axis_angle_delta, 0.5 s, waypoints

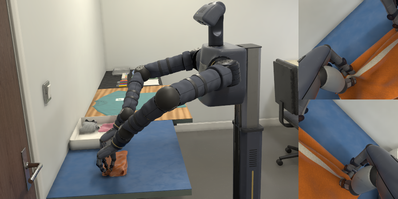R 600 -20 18, 2 3 -100, 100 8 3, 8, tips 16 28 125, 21 51 126, 4 50 126, -13 47 122, -27 49 109. L 607 139 17, 1 -6 -100, -97 26 -3, 5, tips 15 -33 125, 21 -49 125, 4 -56 124, -13 -50 123, -28 -49 109. Base. Camera 552 1682 748, -10 -96 -26, -99 12 -6

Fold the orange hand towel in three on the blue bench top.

right position: -0.1 -0.1 -0.7; rotation: -0.28 0.93 -0.25 0.5; gripper: 0.0; thumb: 0.1 2.3 -0.7; index: -0.1 -1.2 -0.5; middle: 0.0 -0.3 -0.3; ring: 0.0 0.1 0.0; little: 0.0 0.1 0.0
left position: 0.0 0.2 -0.7; rotation: 0.36 0.82 0.45 0.4; gripper: 0.0; thumb: 0.1 -2.0 -0.7; index: -0.2 1.1 -0.5; middle: 0.0 0.5 -0.2; ring: 0.1 0.6 -0.2; little: 0.0 0.0 0.0
base: 0.0 0.0 0.0
